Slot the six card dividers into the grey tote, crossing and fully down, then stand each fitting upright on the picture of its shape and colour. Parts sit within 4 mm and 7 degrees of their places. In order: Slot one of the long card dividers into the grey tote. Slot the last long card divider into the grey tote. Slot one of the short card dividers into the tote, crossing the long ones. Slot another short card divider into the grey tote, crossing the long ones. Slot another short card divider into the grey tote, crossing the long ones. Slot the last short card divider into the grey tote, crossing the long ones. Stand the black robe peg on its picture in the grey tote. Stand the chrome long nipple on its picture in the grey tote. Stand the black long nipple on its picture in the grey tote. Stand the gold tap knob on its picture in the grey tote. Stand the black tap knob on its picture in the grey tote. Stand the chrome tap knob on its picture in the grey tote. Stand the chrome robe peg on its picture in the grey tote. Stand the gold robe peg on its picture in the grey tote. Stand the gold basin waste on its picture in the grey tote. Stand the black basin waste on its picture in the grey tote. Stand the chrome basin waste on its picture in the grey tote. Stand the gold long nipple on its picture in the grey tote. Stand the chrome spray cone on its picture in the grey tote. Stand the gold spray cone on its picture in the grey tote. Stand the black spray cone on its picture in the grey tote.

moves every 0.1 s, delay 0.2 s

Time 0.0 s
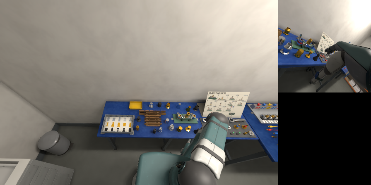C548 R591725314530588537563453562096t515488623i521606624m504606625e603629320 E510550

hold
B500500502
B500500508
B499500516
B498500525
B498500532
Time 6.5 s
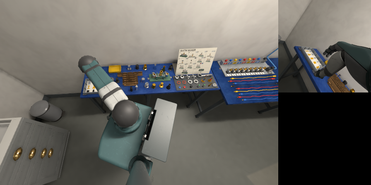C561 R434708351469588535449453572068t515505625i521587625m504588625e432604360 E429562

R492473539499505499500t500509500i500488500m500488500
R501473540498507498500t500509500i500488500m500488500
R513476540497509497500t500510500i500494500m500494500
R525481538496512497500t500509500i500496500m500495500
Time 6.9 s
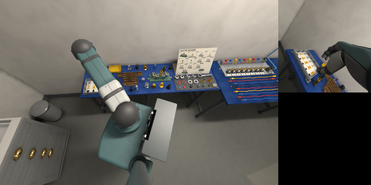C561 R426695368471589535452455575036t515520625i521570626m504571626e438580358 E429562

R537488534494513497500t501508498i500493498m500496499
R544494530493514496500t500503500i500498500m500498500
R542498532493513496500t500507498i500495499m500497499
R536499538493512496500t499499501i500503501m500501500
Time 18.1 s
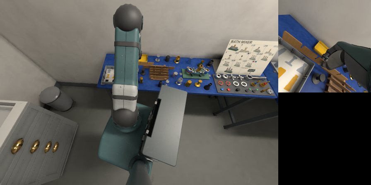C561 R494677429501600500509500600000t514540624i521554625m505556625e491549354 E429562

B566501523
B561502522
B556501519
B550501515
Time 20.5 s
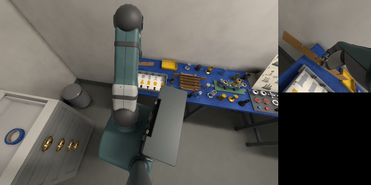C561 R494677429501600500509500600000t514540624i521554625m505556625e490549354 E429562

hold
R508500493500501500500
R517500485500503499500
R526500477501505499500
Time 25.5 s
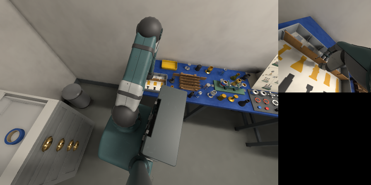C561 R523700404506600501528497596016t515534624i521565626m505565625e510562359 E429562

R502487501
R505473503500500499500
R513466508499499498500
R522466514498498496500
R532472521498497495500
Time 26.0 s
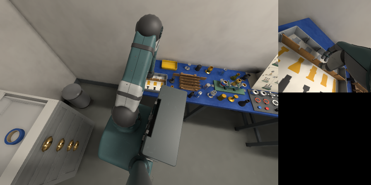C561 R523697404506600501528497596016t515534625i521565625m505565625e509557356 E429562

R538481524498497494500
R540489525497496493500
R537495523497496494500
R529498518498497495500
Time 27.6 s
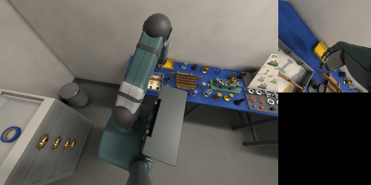C561 R550682420521598496520500598016t515534625i521565625m505565625e516555351 E429562

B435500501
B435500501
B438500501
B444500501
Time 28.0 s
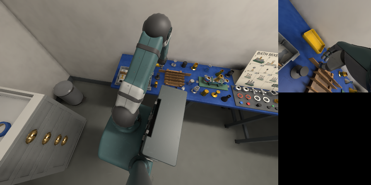C561 R550682420521598496520500598016t515534625i521565625m505565625e515555352 E429562

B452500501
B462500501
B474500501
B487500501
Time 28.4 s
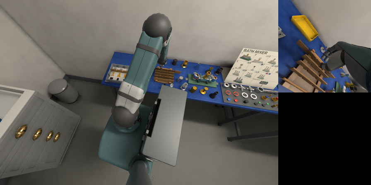C561 R550682420521598496520500598016t515534625i521565625m505565625e513555353 E429562

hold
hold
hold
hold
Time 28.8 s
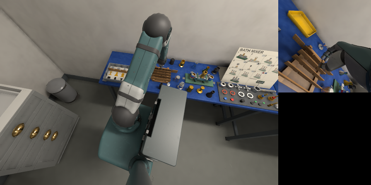C561 R550682420521598496520500598016t515534625i521565625m505565625e515555352 E429562

hold
hold
R502501510
R505503520500499500500
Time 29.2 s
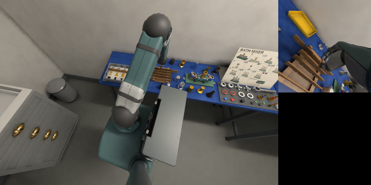C561 R550682420521598496520500598016t515534625i521565625m505565625e515555352 E429562

R506511524
R505517522
R503518514
R501514506500500500500
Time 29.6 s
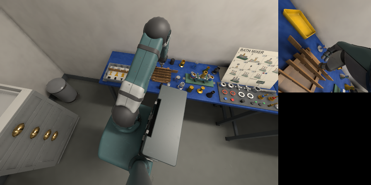C561 R552685428521598496519500598016t515534625i521565625m505565625e516559355 E429562

R499508501
hold
hold
hold
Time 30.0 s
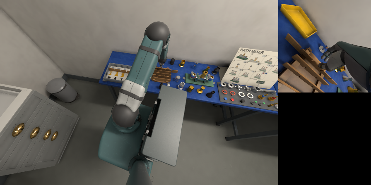C561 R552690431521598496519500598016t515534625i521565625m505565625e517565358 E429562

R504505499
R507511498500501499500
R506514498
R502514499
R500513500
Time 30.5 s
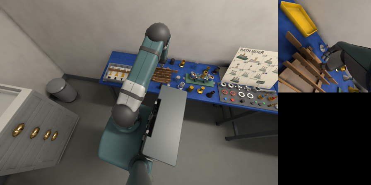C561 R554692430521598496519500598016t515534625i521565625m505565625e519567359 E429562

R500511500
R500507500
hold
hold
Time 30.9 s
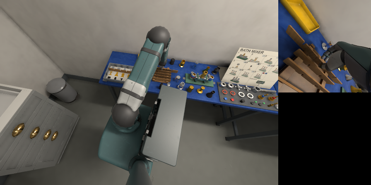C561 R554698430521598496519500598016t515534625i521565625m505565625e520571361 E429562

hold
Rt500507499i500491500m499491500
hold
Ri500491499
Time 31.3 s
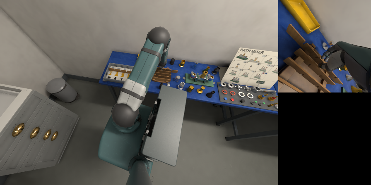C561 R554698430521598496519500598016t515534625i521565625m505565625e520572361 E429562

Ri500496500
Rt500502500i500498500
Rt500503500i500497500
Rt500505499i500496499
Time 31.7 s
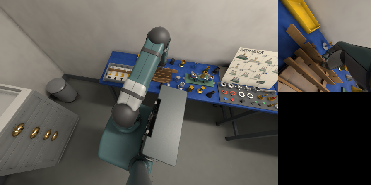C561 R554698430521598496519500598001t515540624i521556626m504557625e520572361 E429562

Rt500505499i499495498m501499500
Rt500506498i499494497m501498500
Rt501506498i499494497m501497500
Rt501507497i500493497
hold
R500498500
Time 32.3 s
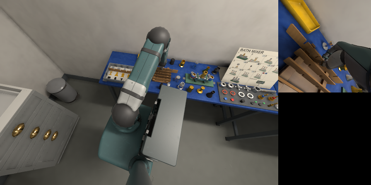C561 R554698430521598496519500598000t515541624i521555625m505556626e520572361 E429562

R500491500
R500481500
R499471498
R497464494
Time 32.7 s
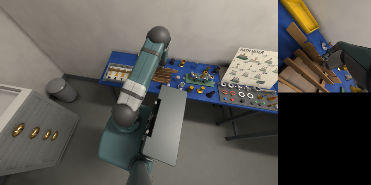C561 R554696430521598496519500598000t515541624i522554625m505555626e520571360 E429562

R492465482
R486470469
R482479459
R480487454
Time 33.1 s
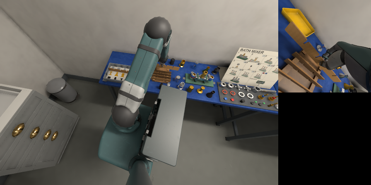C561 R552682425522598496519500598000t515541624i522554625m505555626e517559354 E429562

R480494454500501501500
R481498457
R485500466
R490501477499500500500
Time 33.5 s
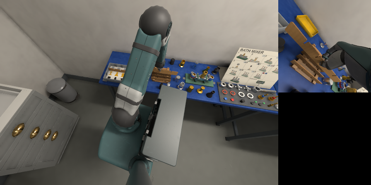C561 R543677406522598496520499598000t515541624i522554625m505555626e512547345 E429562

R496501488
hold
hold
hold
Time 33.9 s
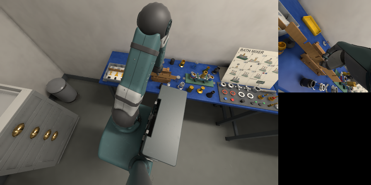C561 R540677398522598496520500598000t515541624i522554625m505555626e511543341 E429562

B503500500
B510500501
B521500501
B532500502
B542500503
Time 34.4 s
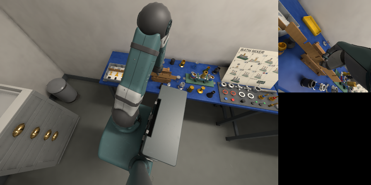C561 R539677398521598496520500598000t515541624i522554625m505555626e510543342 E429562

B551500504
B558500504
B563500505
B566500505
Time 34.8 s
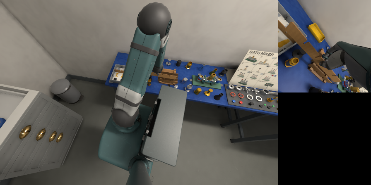C561 R539677398521598496520500598000t515541624i522554625m505555626e510543341 E429562

B568501505
B568501505
B566500504
B562500502
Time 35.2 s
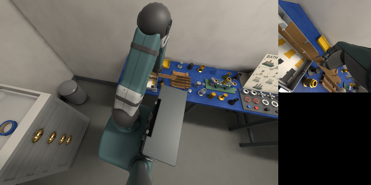C561 R540677398521598496520500598000t515541624i522554625m505555626e510543341 E429562

B556500504
R500500500 B549500504
B540500503
B529500502
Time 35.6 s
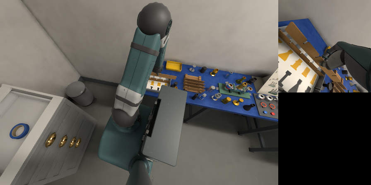C561 R540677398522598496520500598000t515541624i522554625m505555626e508543342 E429562

B518500501
B508500500
hold
hold
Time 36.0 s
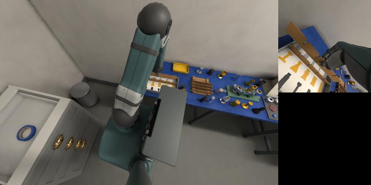C561 R540677398522598496520500598000t515541624i522554625m505555626e511543341 E429562

hold
hold
R503500490502501499500
R506502479503502497500
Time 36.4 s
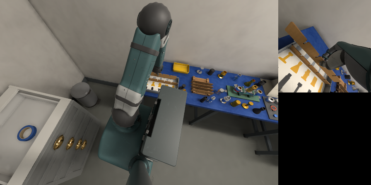C561 R540677398521598496520500598000t515541624i522554625m505555626e510543341 E429562

R508506471504503496500
R509510469504504495500
R509517473504503495500
R507521481503502496500
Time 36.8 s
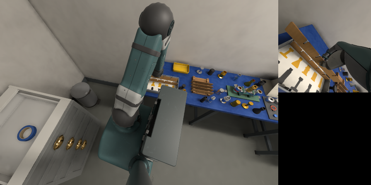C561 R542678391525597499523495597000t515541624i522554625m505555626e513543340 E429562

R504520490
R502515495500501500500
R501508498
hold
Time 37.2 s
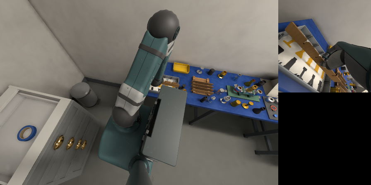C561 R544686382530595502526490596000t515541624i522554625m505555626e519550344 E429562

hold
R500500500
hold
R500502500
R500504501499500500500
R500505501
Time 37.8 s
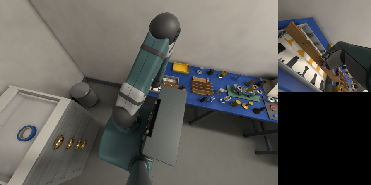C561 R545688382530595502527490596000t515541624i522554625m505555626e520551345 E429562

R500504500
R500504500
R500504500
R500505500
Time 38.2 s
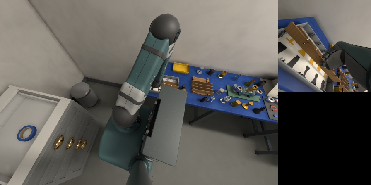C561 R545690382529596501526491596000t515541624i522554625m505555626e521553346 E429562

R500506500
hold
hold
R499500500
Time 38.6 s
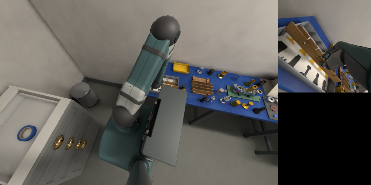C561 R545692382529596501526491596000t515541624i522554625m505555626e522555348 E429562

hold
hold
hold
R500506500
R500511500
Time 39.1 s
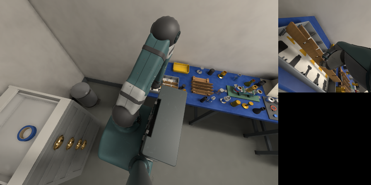C561 R545692382529596501526491596000t515541624i522554625m505555626e522555348 E429562

R500514500
R500513500
R500513499
R500511500
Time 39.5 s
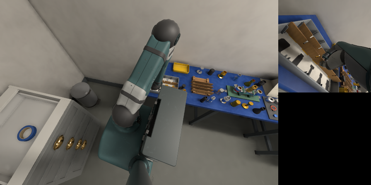C561 R545697382529596501526491596000t515541624i522554625m505555626e523559350 E429562

R500506500
hold
hold
hold
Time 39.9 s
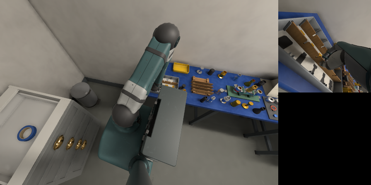C561 R545700382530596501526491596000t515541624i522554625m505555626e525563352 E429562

Rt500492500i500508500m500508500
Rt500486500i499509500m501510499
Rt500482500i499509500m501510499
Rt500493501i500509500m500505500
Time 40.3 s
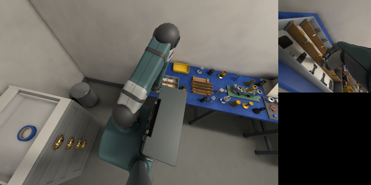C561 R545700382530596501526491596005t515538624i521557625m505559626e525563353 E429562

Rt500503501i500504501m499501501
Rt500508501i500501501
Rm499499500
hold
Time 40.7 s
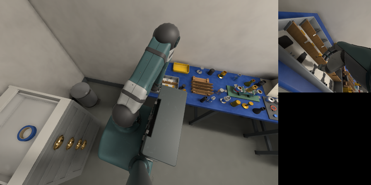C561 R545700382530596501526491596022t515529625i521567625m505566626e525563353 E429562

Ri500499500
hold
hold
hold
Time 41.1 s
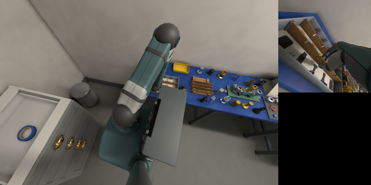C561 R545700382530596501526491596017t515533625i521565626m504565626e525563353 E429562

hold
hold
R501487502500499499500
R502473506500498499500
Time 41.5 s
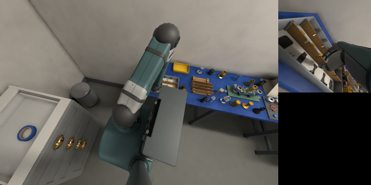C561 R545700382530596501526491596017t515533625i521565626m504565626e525563353 E429562

R506466514499496497500
R510466523498493495500
R515472534498490492500
R518480541498489490500
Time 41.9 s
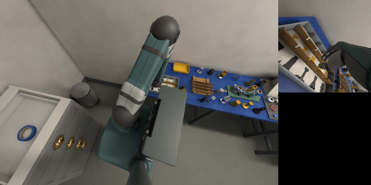C561 R546691385532595501523491597017t515533625i521565626m504565626e522555348 E429562

R519489545498488489500
R520495548498488488500
R521498549498488488500
R521500548497488488500
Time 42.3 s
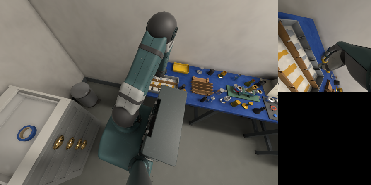C561 R555682404546589505504493600017t515533625i521565626m504565626e518551347 E429562

R519501546497489488500
R516501541498490489500
R512501531499493492500
R508500521500495494500
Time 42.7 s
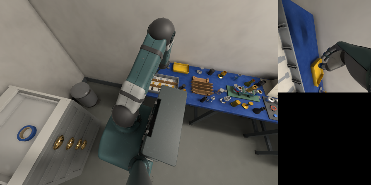C561 R565681424559580510486498599017t515533625i521565626m504565626e520559353 E429562

R504500511
hold
hold
hold
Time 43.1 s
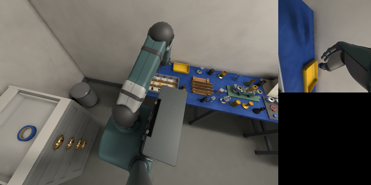C561 R568681431564576513480500598017t515533625i521565626m504565626e520564356 E429562

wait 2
B499500492
B496500478
R501500499 B493500460
B491500447
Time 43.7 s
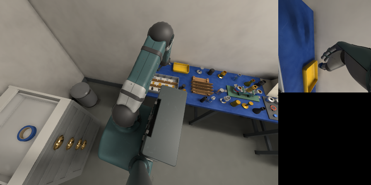C561 R568681431564576513480500598017t515533625i521565626m504565626e521564356 E429562

R501500499 B489501437
B488501430
R501500500 B488501428
B488501431
